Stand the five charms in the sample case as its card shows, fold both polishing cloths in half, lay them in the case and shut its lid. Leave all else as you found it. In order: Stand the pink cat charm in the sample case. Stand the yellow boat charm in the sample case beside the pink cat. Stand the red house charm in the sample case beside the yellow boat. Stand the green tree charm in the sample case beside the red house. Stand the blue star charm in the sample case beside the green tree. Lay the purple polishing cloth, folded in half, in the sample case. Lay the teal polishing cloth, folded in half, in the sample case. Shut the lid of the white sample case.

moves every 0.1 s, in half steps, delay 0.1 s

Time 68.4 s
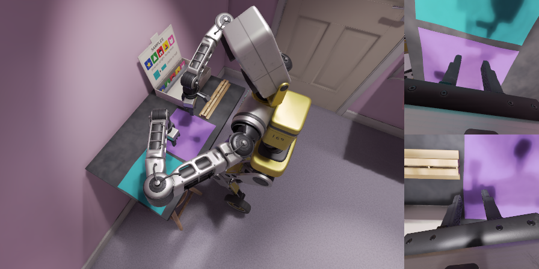C561 R482715401500600500486500401037e519638458 L456715355500600500413500549038e465653284

R500500500500392500500
R500500500500392500500
R500500500500398500500
R500500500500408500500
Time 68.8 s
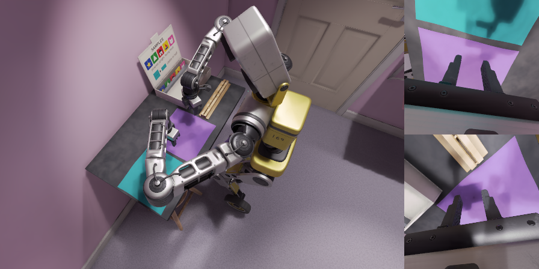C561 R482715401500600500569500428037e518643460 L456715355500600500413500549038e465653284

R500500500500434500500
R500502500500470500500
R500500500
hold
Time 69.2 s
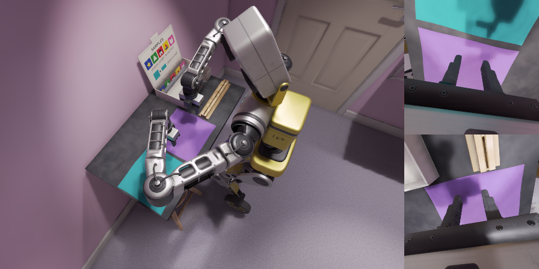C561 R482715401500600500587500451037e518644461 L456715355500600500413500549038e465653284

hold
R500514497500500500500 L501514499
R501530496 L504532496
R501550499 L503550497
R500562500 L501560499
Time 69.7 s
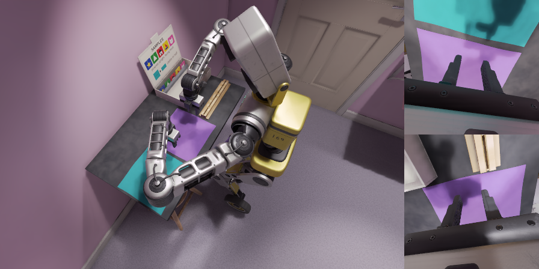C561 R482720400500600500587500451037e517648460 L457720354500600500413500549038e465655284

R500558500 L500558500
R500548500 L500548500
R500536500e494514494 L500536500
R500524500 L500524500
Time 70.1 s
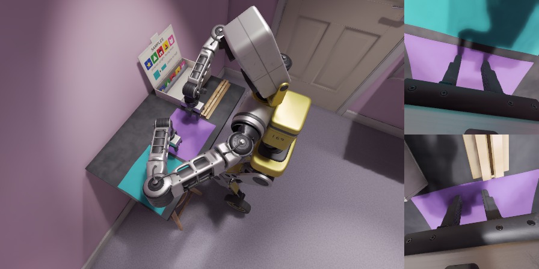C561 R482732400500600500587500451037e515653459 L457732354500600500413500549038e464659285

R500512500 L500512500
R500506500500498500491 L500506500500500500491
L500506500500500500500
R500506500500500500491 L500506500500500500491
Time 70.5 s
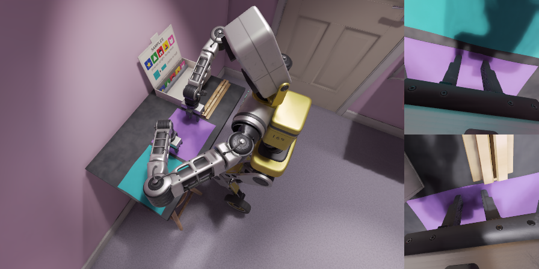C561 R482733400500600500588500452029e515653459 L457733354500600500413500549030e463659285

hold
R499506501500500500491 L497506500500500500491
hold
R500506503500500500495 L499506499500500500494
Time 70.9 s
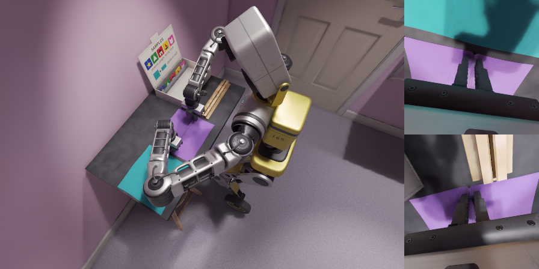C561 R482733400500600500588500452012e515653459 L457733354500600500413500549013e463659285

hold
R499506501500500500497 L500506500500500500497
hold
hold
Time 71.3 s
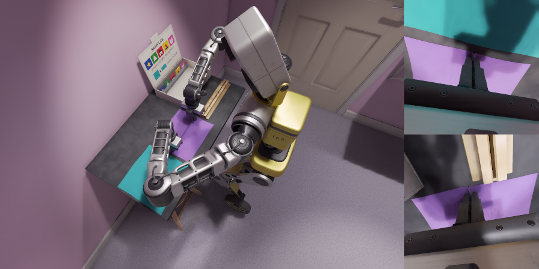C561 R482733400500600500588500452003e515653459 L457733354499600500413499548002e463659285

hold
R499504501500500500497
R499494501 L500494500
R499480501 L500480500e503486494
R501458501 L500458500e506478492
R501440501 L500440500
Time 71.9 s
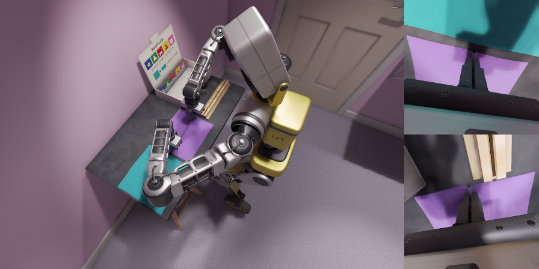C561 R482729400500600500588500452002e516651460 L456729354499600500413499549002e464657284

R500426500 L499428499
R500418500 L499418499
R500416500 L501414499
R500414500 L500414500
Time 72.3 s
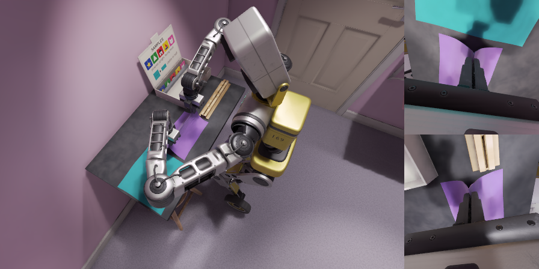C561 R482711400500600500588500452002e519642461 L457711354499600500413499549002e466652283

R500414500 L500416500e506468500
R500416500 L500416500e506466503
R501424501 L500422500e504472504
R500432500 L500432500e503476506
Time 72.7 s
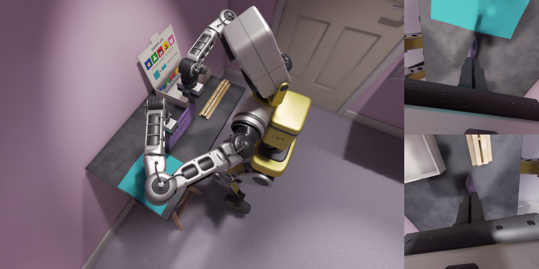C561 R482693400500600500588500452002e522634460 L457693354499600500413500549002e467646283

R499448501 L500450500
R500468500 L500468500
R500486500 L500484500
hold
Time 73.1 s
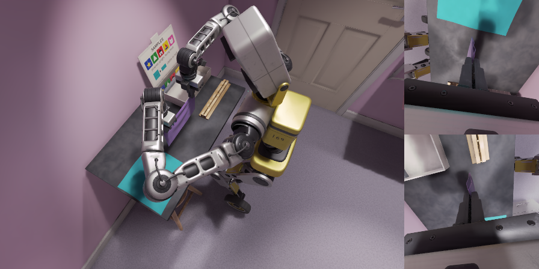C561 R482685400500600500588500452002e523631459 L457685354499600500413500549002e467643284

R500500500
hold
hold
hold
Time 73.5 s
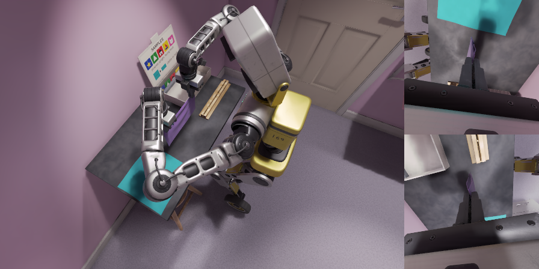C561 R482685400500600500588500452002e523631459 L457685354500600500413500549002e467643284

hold
hold
hold
R497500517501500501500 L497500517501500501500
R493500538503500506500 L493500538503500506500
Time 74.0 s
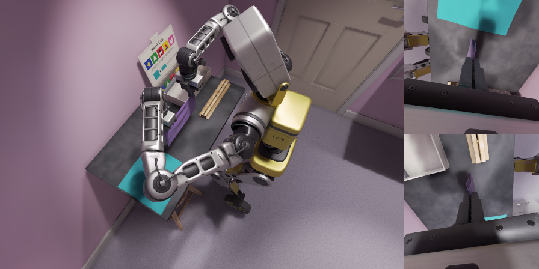C561 R482685401500600501588501452002e524631460 L456685355499600500413499549002e467642285

R490502564504500510500 L488500562506500509500
R487502583506500511500 L485502582506500511500
R484502597508500511500e546502550 L484502597507500513500e476474578
R484502606510500513500 L484500606508500514500e481472583
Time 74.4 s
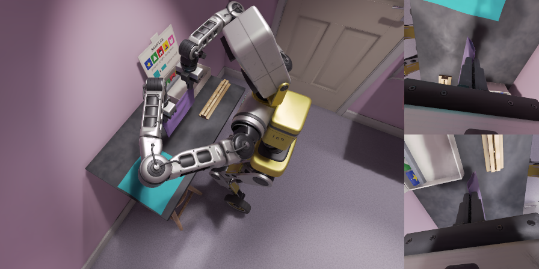C561 R479685418492600504587509452002e531632470 L453685372492600504413491549002e462638298

R482498607508500514500 L482498607510498516500
R482500607508500514500 L482500607510498516500
R482502607508500514500 L481500609510500516500
R482500607510500516500 L482500607510500516500
